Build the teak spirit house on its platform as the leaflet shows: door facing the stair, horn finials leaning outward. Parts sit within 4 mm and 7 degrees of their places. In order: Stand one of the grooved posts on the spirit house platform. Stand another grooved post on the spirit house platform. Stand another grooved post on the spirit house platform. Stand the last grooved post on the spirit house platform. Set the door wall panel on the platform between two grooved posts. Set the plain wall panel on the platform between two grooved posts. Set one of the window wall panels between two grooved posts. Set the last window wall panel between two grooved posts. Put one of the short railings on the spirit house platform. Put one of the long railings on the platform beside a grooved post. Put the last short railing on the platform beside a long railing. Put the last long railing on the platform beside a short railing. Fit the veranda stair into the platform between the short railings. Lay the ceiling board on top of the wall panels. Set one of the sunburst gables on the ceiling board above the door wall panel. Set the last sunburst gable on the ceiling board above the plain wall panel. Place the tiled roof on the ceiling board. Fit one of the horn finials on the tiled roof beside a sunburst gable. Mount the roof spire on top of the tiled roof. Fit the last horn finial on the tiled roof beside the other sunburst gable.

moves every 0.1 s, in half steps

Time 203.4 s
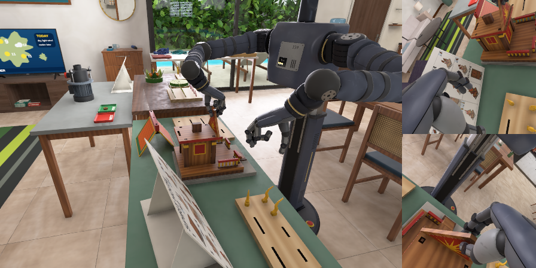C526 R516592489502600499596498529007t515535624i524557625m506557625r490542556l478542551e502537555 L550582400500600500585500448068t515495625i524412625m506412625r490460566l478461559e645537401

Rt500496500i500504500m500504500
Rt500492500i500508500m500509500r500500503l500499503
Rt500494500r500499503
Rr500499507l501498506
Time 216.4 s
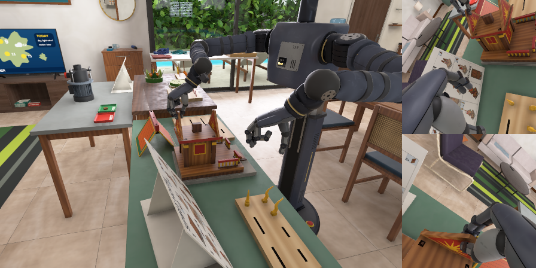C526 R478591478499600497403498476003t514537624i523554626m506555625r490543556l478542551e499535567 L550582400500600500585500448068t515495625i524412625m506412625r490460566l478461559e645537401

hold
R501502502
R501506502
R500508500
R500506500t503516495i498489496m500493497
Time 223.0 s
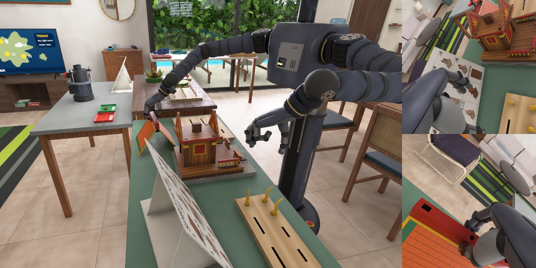C526 R440617536497600499405497468014t516532624i523561625m509561625r490540561l479540556e505543609 L549582400500600500585500448068t515495625i524412625m506412625r490460566l478461559e645537401

R500430500m496481490r500500497l500500498
R500412494500498500500e497462510
R500400489500494500500r500501497l500501498e496458508
R499396475500488500500e496464501
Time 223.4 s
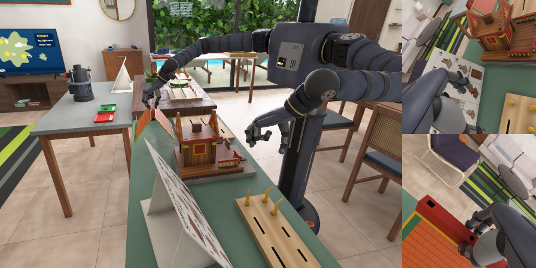C526 R440598534497600499406497465013t517532624i523562625m501559624r490540558l479540553e505536611 L549581400500600500585500448068t515495625i524412625m506412625r490460566l478461559e645537401

R501400461500480500500e492466490
R505406449500470500500t502537481i498481492m504484492r500501499l500501498
R511412443500464500500
R516420439500462500500
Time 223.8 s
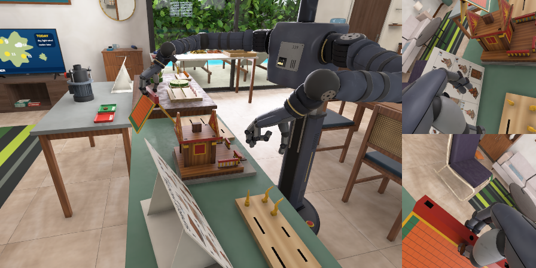C526 R441579523497600498416497445013t517532624i523561625m506560625r490541557l478541551e503529608 L549582400500600500585500448068t515495625i524412625m506412625r490460566l478461559e645537401

R519428437500464500500t500537481r499501499
R526436437500464500500
R530442438500462500500
R535450440500462500500e491482465 Le500500500
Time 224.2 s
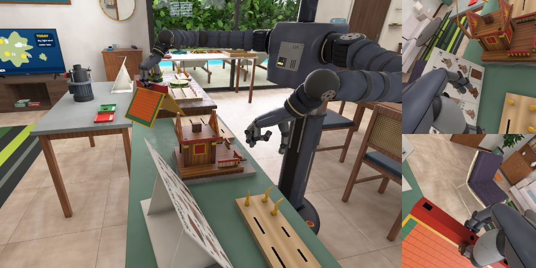C526 R446567510498600498435497424014t516533624i524561625m507561625r490542556l478542551e501526601 L549582400500600500585500448068t515495625i524412625m506412625r490460566l478461559e645537401

R540454440498464501500e492484467
R545458443498464501500t502536482i497482493m498481490r500501499e491486465
R548462446500462500500e494490466 Le500500500
R552468451500462500500e495492468
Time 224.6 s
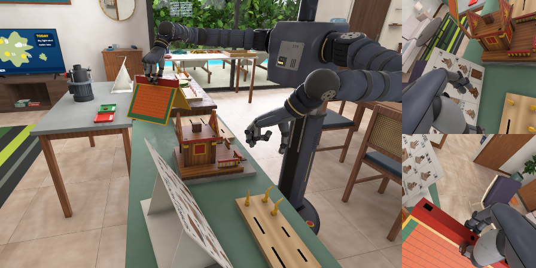C526 R455559499498600497454497411014t515533624i524561625m504561625r490543556l478542551e499522594 L549581400500600500585500448068t515495625i524412625m506412625r490460566l478461559e645536401

R557474453500464500500e495496470
R561476456499464498500m502480490e496498472
R565484461499462498500e497500475
R568488466500462500500e499500479
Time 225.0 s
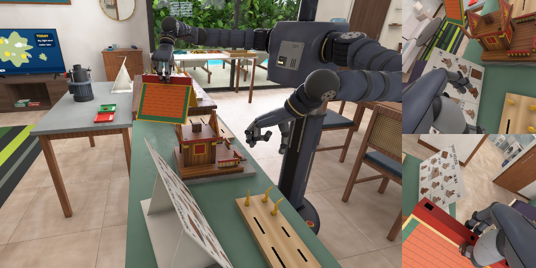C526 R469555488499600497484497401013t515533624i523561625m502560625r490543556l478542551e498522588 L549582400500600500585500448068t515495625i524412625m506412625r490460566l478461559e645536401

R574492470500464500500e499502481
R576500476500464500500e499508485 Le500504500
R578506480499464498500e498512490
R581520489499464498500t502536482m504480489e498516494
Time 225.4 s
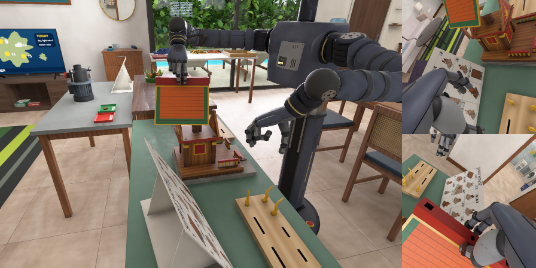C526 R485556483500600497511497401013t515533624i523561625m501560625r490543556l478542551e498523584 L549581399500600500585500448068t515495625i524412625m506412625r490460566l478461559e645536401

R582540497500468500500e500524500
R563556502500478500500e501528508
R538566505
R517562505t502537482m505480489
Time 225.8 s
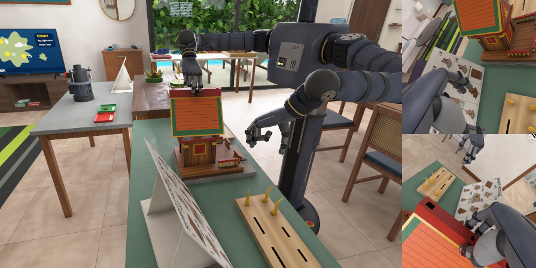C526 R497569483500600497524497403013t514532624i523561625m500559624r490543556l478542551e498529586 L550582400500600500585500448068t515495625i524412625m506412625r490460566l478461559e645537401

R505548502
R501524502500498500500
Rt502537482m497483491
R502496499500500500500
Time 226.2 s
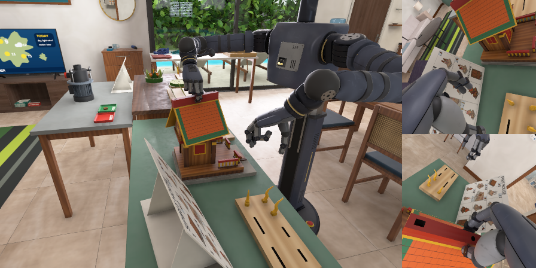C526 R497574484501600497525497403013t509532623i524558624m509562625r490543556l478542551e498533586 L549582400500600500585500448068t515495625i524412625m506412625r490460566l478461559e645537401

Rt507537482i497486494
R501498502t509536482m497479489
hold
Rt510537482
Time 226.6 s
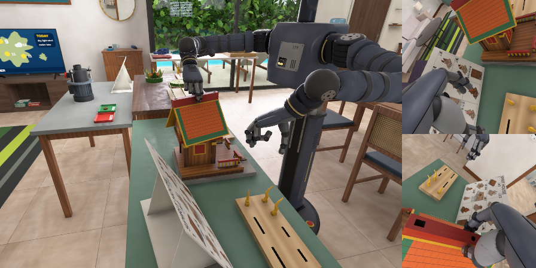C526 R497574484501600497524497403013t509533623i523558624m511562625r490543556l478542551e498533586 L549582400500600500585500448068t515495625i524412625m506412625r490460566l478461559e645537401

R502498499500502500500
R503500501500508500500
R503502501498510501500t511537482
R501502502498512501500
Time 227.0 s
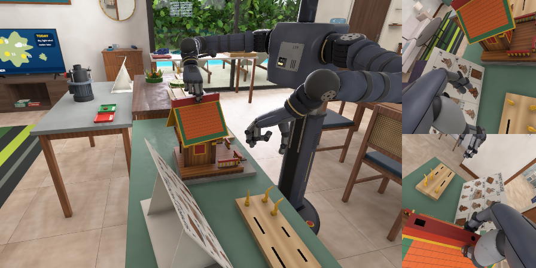C526 R497574483501600496519496402013t510532624i523558624m511562625r490543556l478542551e498533587 L550582400500600500585500448068t515495625i524412625m506412625r490460566l478461559e645537401

R503504501498512501500
R503502501498512501500t511537481m494479489
R504502500499512503500
R503502501499512503500t512538481
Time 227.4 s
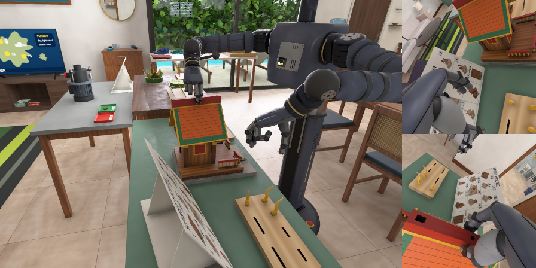C526 R498576484499600495510496401013t512532624i523559625m511562625r490543556l478542551e498533589 L549582400500600500585500448068t515495625i524412625m506412625r490460566l478461559e645537401

R503502501498512501500
R503504501498512501500
R503504501498512501500
R503504501498512501500e500492506
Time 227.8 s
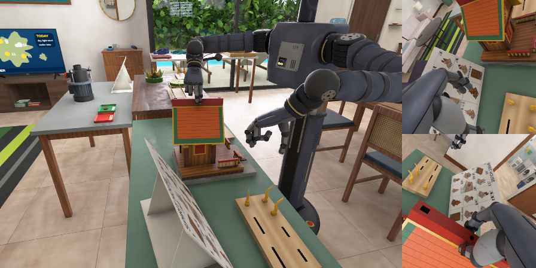C526 R498577484498600494501494400014t515532624i523560625m511561625r490543556l478542551e499533590 L549582400500600500585500448068t515495625i524412625m506412625r490460566l478461559e645537401

R501504502498510501500
R500504500
R500506500t509538481m494479488
R500506500
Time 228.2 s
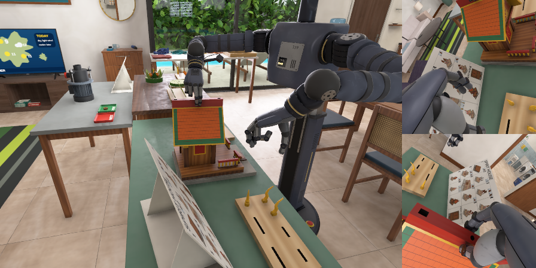C526 R498578484498600494498493400013t514532624i523560625m511561625r490543556l478542551e499532591 L550582400500600500585500448068t515495625i524412625m506412625r490460566l478461559e645537401

R500510500
R501518502
R501520502t511538480m494478487
hold
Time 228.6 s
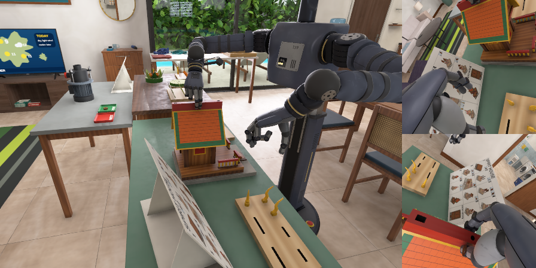C526 R498581484498600493499493400013t512532624i523559625m510562625r490543556l478542551e499534591 L550582400500600500585500448068t515495625i524412625m506412625r490460566l478461559e645537401

R500504500
hold
Rt514538480i498486494m496477487
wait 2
R500498500
hold
R497496499t515538480m497476486
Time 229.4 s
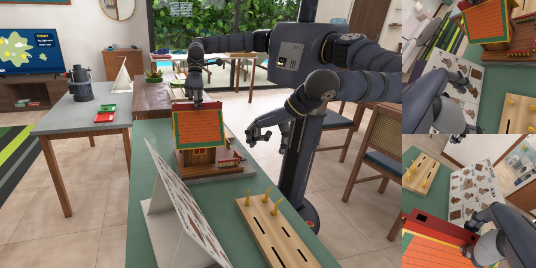C526 R498581484498600494499494400013t512532624i524559624m508562625r490543556l478542551e499534591 L550582400500600500585500448068t515495625i524412625m506412625r490460566l478461559e645537401

hold
R498500501
R498502501t513530487i498489496m500482491
Rt505511497i499497499m501493497
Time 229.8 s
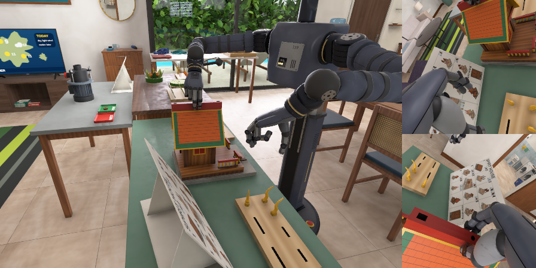C526 R498581484498600493499493400014t513532624i524559625m506562625r490543556l478542551e499534591 L550581400500600500585500448068t515495625i524412625m506412625r490460566l478461559e645537401

R500502500t500499500i500501500m501500500
Rt500498500i500502500m500502500
Rt500497500i500503500m500503500
Rt501497500i500504500m500504500
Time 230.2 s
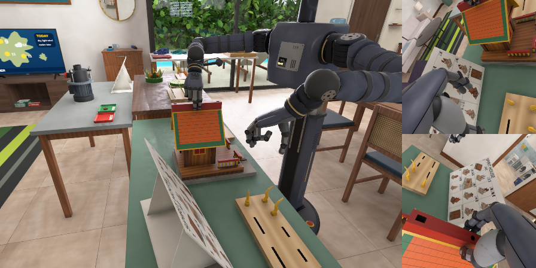C526 R498581484498600493498493400020t512529624i524562625m506566626r490543556l478542551e499534590 L550582400500600500585500448068t515495625i524412625m506412625r490460566l478461559e645537401

Rt502489500i500511501m500511500r500498504l500499504
Rt502491500m500508499r500499504l500499503
Rt502494500m500505499r500498507l501498506
Rl500500503
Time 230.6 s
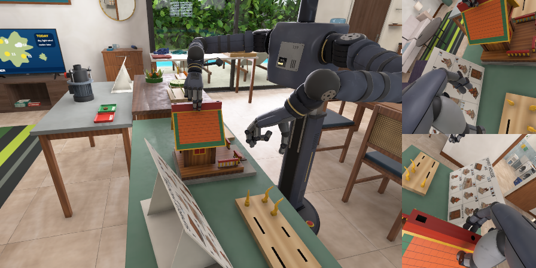C526 R498581484498600493498493400038t514520624i524572626m506574625r490541561l478540556e499534591 L550582400500600500585500448068t515495625i524412625m506412625r490460566l478461559e645537401

R500496500m500499500r500500504l500500503 L501500502t500497500i500505500m500504500
R500480500i500501500r500500502l500500502 L509500512499506503500t500489500i500512500m500512500
R500462504r500500502 L517502523498512505500i500512500m500512500
R491450522r500500502 L523514532496522506500t500490500i500512500m500512500
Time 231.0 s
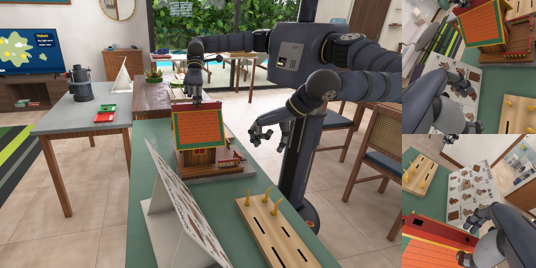C526 R497576484498600493498493400038t515520624i524573626m506573625r490540565l478540558e499533591 L552582403498600498582501443047t515485625i524423625m506423626r490460566l478461559e647537402

R481448546502498499500r500500502l501500501 L524530536495530508500t500490500i500511500m500511500
R468460574 L525542538493532509500t500491500i500505500m500505500
R459476592502496499500 L523548534493532509500t500499500
R456488600502496499500l500499501e525492578 L523552532493534509500t500496499i500503500m500504499r500500499
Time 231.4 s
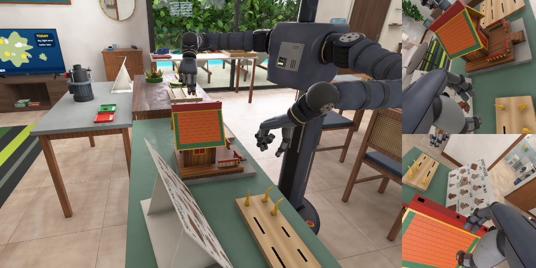C526 R490569500498600494500494400038t515520624i524573626m506573625r490541566l479540559e501530603 L557591410490599495566502425033t515478625i524430625m506429626r490460566l478461559e652539403

R456494600504496499500e527494573 L521558533493534509500t500497500i500502500m500503500r499500500
R458498599504496499500e530496570 L521564528493534509500t500494499i500502500m500503499r500500499
R458502599504496499500e531496567 L520570525493534509500t500498500m500500501r500500501
R456502600504496499500 L517576522493534509500m500499500e500526504
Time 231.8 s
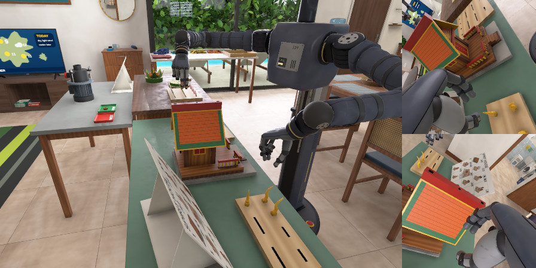C526 R481569522499600496503496400038t515520624i524573626m506573625r490540566l478539560e508528619 L560606416482598492545501410026t515474624i524432625m506432625r490460566l478461559e654543404

R456506600504496499500 L515582522495532508500m500499500e493524505
R456510600502496499500 L510580515495528508500
R456516600504496499500 L510582511494524507500
R455518598504496499500 L504564505496516506500
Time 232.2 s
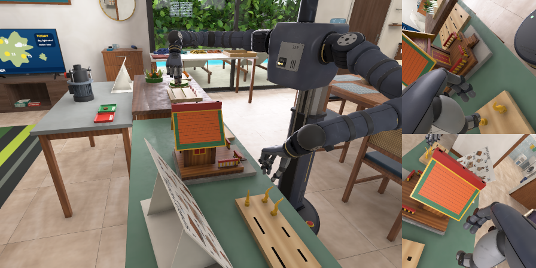C526 R472571543499600498506498400038t515520624i524573626m506573625r490540566l478539560e515528629 L563622419475597493526499403027t515474624i524432625m506432625r490460567l478461559e651549405

R458522594504496499500 L503548501
R462528589 L500526500500502500500
R467532578502498499500
R476536556502498499500 L500498500
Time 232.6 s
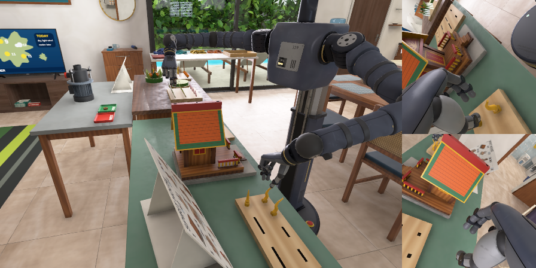C526 R464577561500600499508499400038t515520624i524573626m506573625r490540566l478539560e520529635 L562627419474596493524500403027t515474624i524432625m506432625r490460567l478461559e650552406

R486536531
R494522513
hold
hold
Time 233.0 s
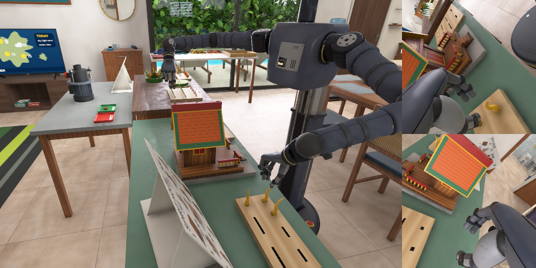C526 R463581564500600500508500400038t515520624i524573626m506573625r490540566l478539560e520530635 L562627419474596493524499403027t515474624i524432625m506432625r490460567l478461559e650552405

hold
R500500500 L500518500
L502536499
L503552501
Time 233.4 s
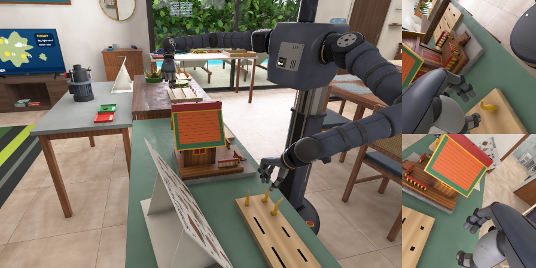C526 R463581564500600500508500400038t515520624i524573626m506573625r490540566l478539560e520530635 L563632419474596493524500403027t515474624i524432625m506432625r490460567l478461559e649554406

L502556499
L501552502
L500542500e487514505
L500532500
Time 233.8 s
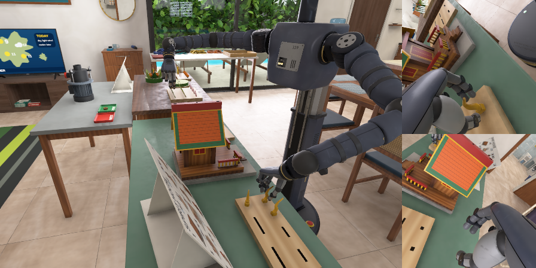C526 R463581564500600500508500400038t515520624i524573626m506573625r490540566l478539560e520530635 L563642419474596493524500403027t515474624i524432625m506432625r490460567l478461559e647559408

L500522500
L501512502
L500504500
hold
Lt500496500i500505500m500504500
